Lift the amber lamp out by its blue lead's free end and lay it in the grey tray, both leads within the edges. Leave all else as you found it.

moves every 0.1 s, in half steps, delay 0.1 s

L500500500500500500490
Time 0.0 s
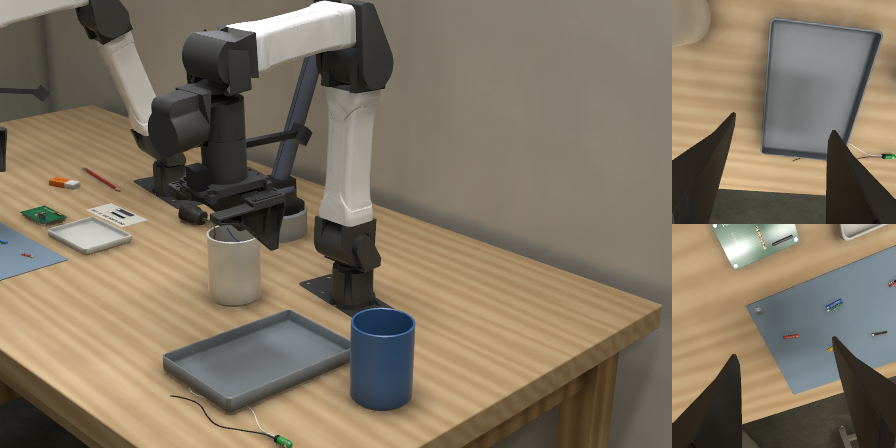C521 R357645677501600500557499418075 L478634566499600501558501418075

L496498508498500501500
L491498522497498502489
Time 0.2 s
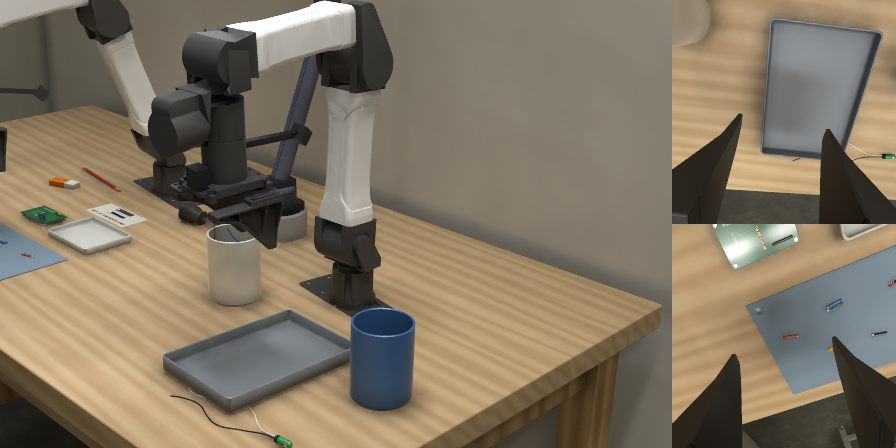C521 R357645677501600500557499418075 L478634566499600501558501418065

L480494543495498506500
L467492570493500510489
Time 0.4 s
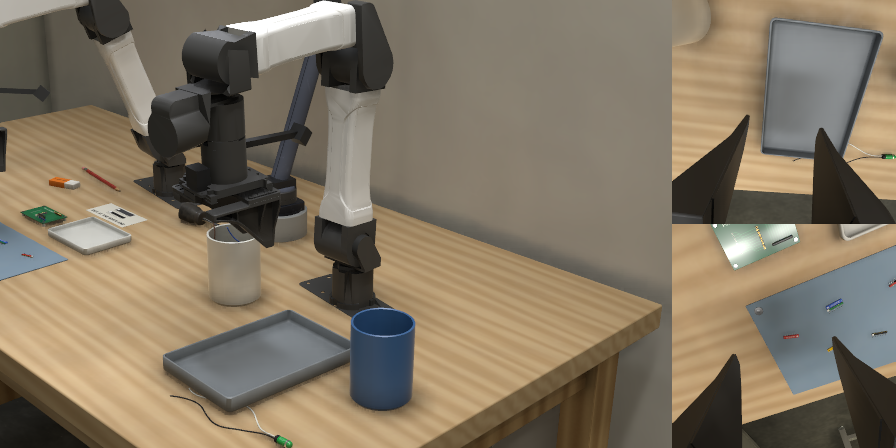C521 R357645677501600500557499418075 L477633568499600500558501418054

L455490596491500514500
L445488616492498516490
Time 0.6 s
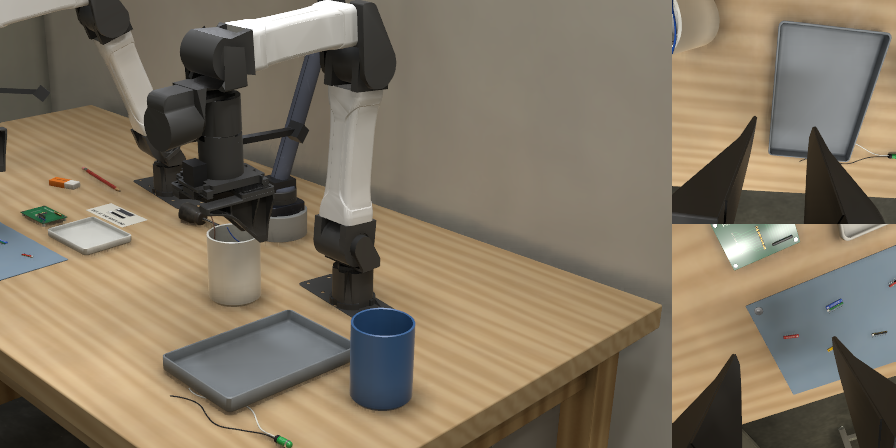C521 R357645677501600500557499418075 L475633573497600499555501417043

L445496623496496511500
L449510618502494499489
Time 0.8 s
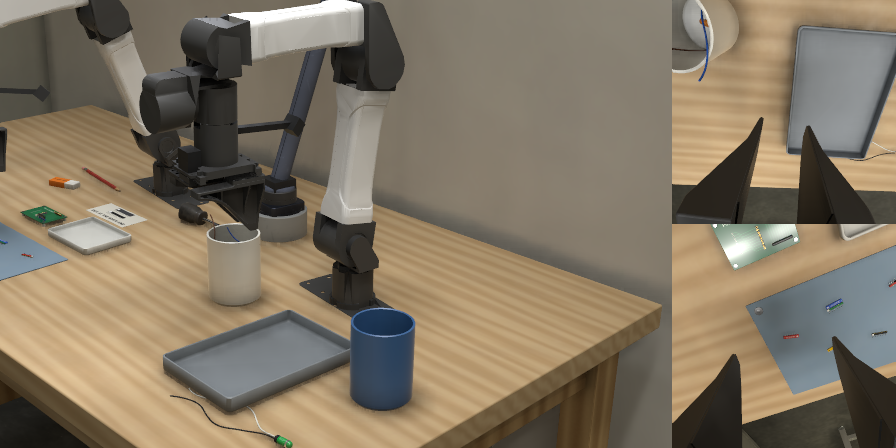C521 R357645677501600500557499418075 L471632582493600498553502415033

L459524598503490490500
L470534567502488486500
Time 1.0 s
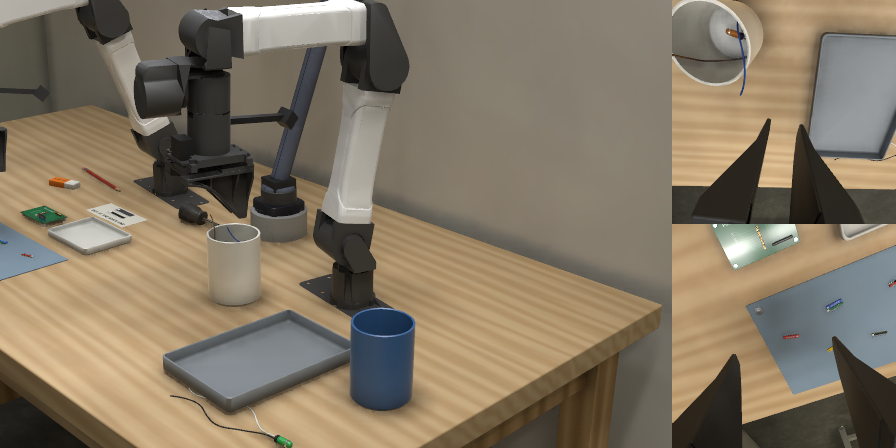C521 R357645677501600500557499418075 L467632590493600499551503414022

L480538540
L489532518499488488500
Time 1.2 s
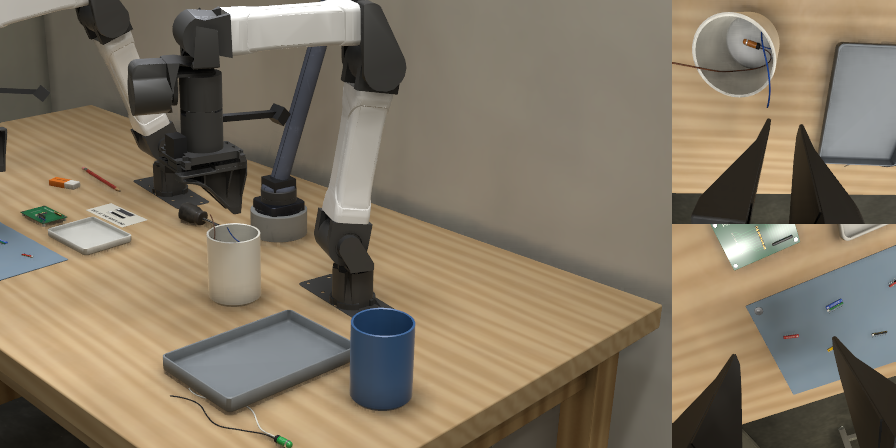C521 R357645677501600500557499418075 L466634594496600500553502415022

hold
hold
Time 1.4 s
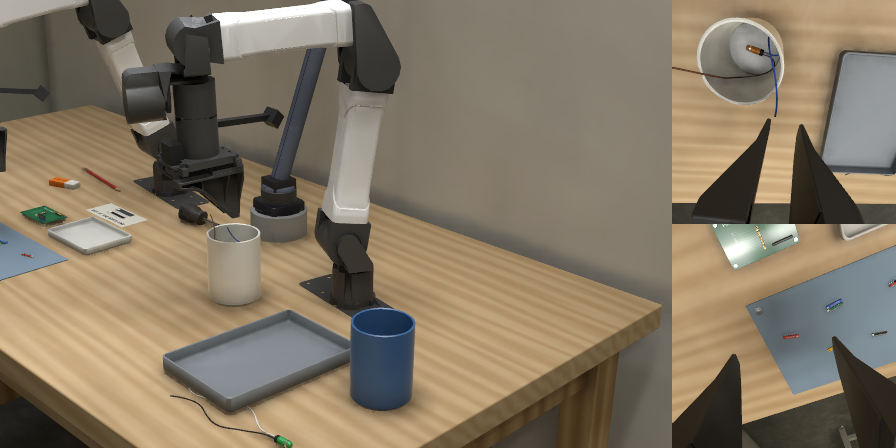C521 R357645677501600500557499418075 L465635595498600500555501416022

L494512499
L495516504499498498500
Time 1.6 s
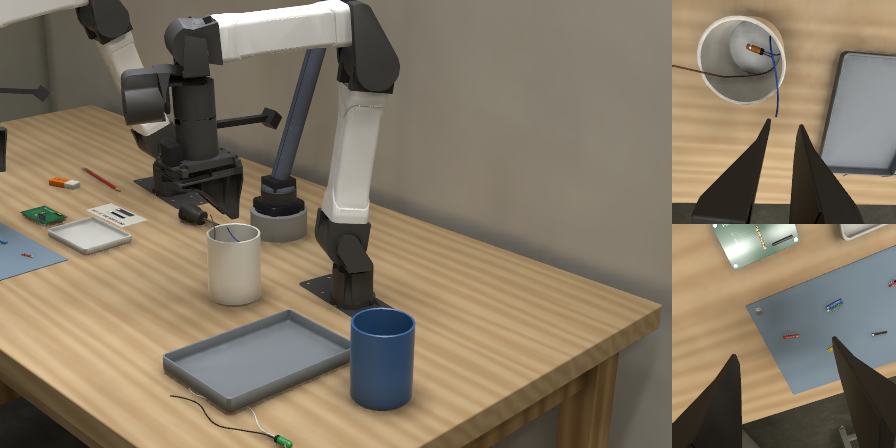C521 R357645677501600500557499418075 L465635595498600499556501417022

L496524505498502501500
L496534508
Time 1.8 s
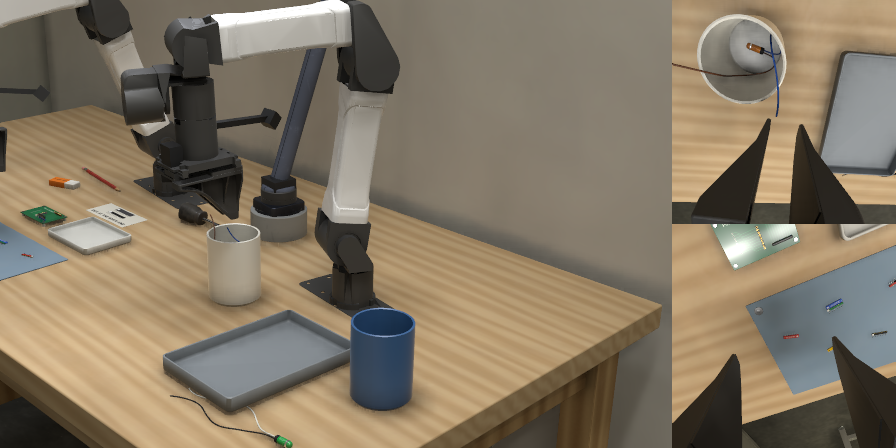C521 R357645677501600500557499418075 L465636595498600499556501417022

L496540508
L495540506498502504500
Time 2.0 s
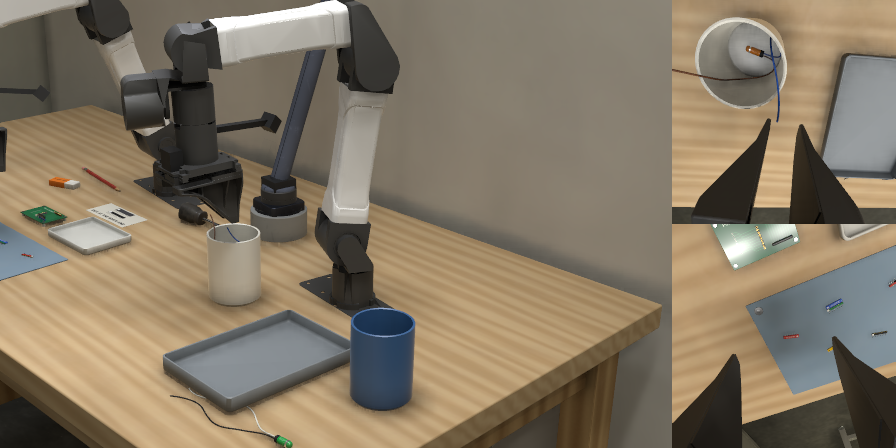C521 R357645677501600500557499418075 L466638596499600500555500416022

L492536503
L493528500
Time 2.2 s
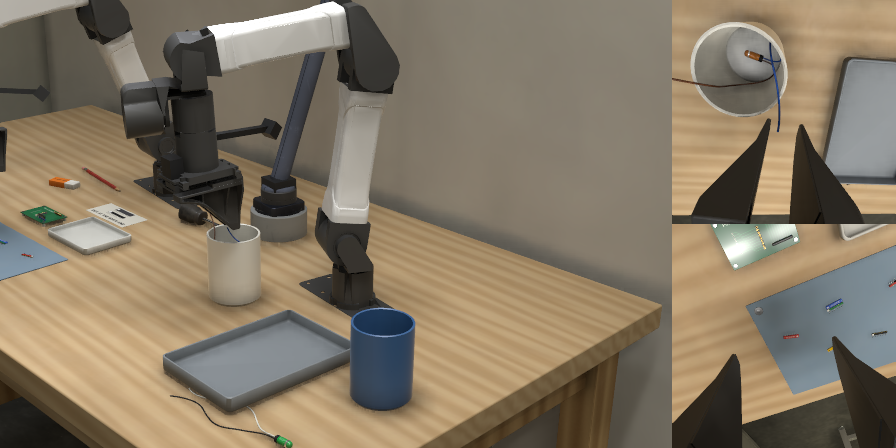C521 R357645677501600500557499418075 L466641596500600500554500416022

hold
hold
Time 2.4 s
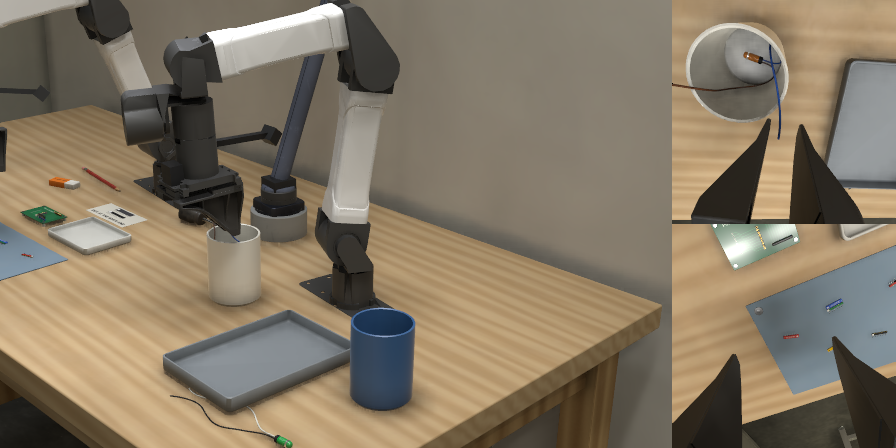C521 R357645677501600500557499418075 L465643596499600500555500416022

hold
L496502501
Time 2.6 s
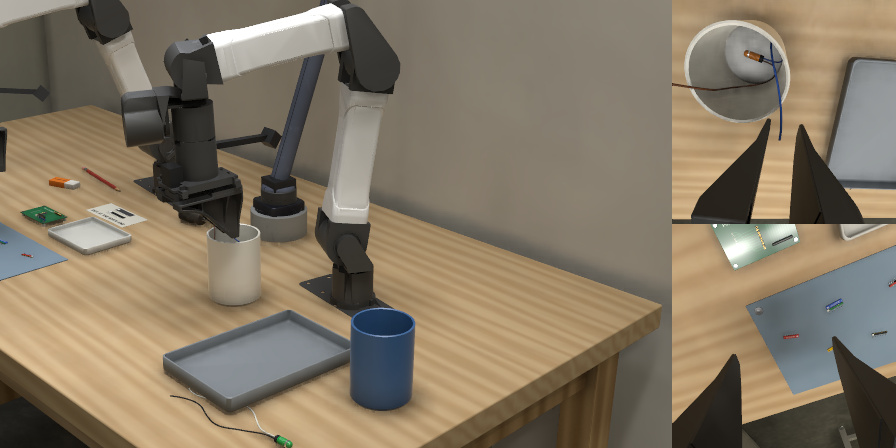C521 R357645677501600500557499418075 L465643596498600499555500416022

L498502501498500504478
hold
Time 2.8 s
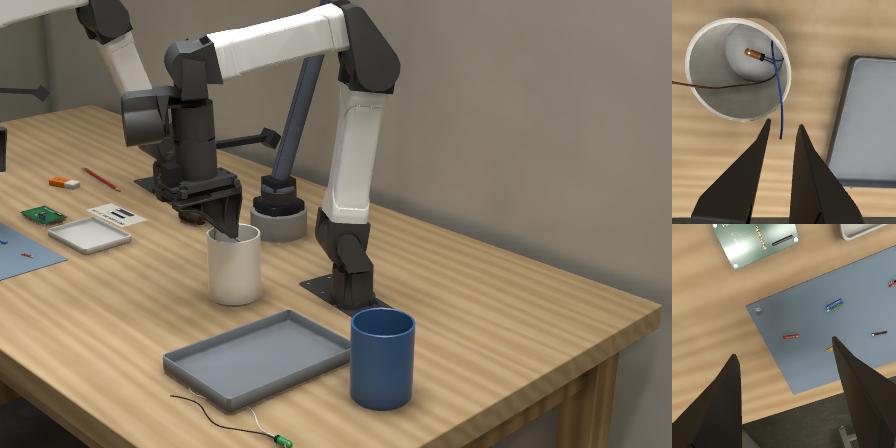C521 R357645677501600500557499418075 L465643596498600499555501416018

hold
hold
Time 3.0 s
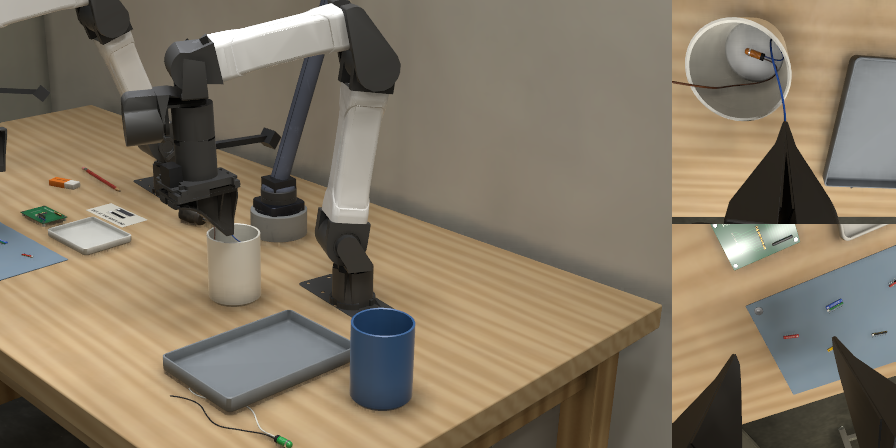C521 R357645677501600500557499418075 L465643596498600499554501416000

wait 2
L500488503500498500500
L499474506499498498500
L499446516500496503500
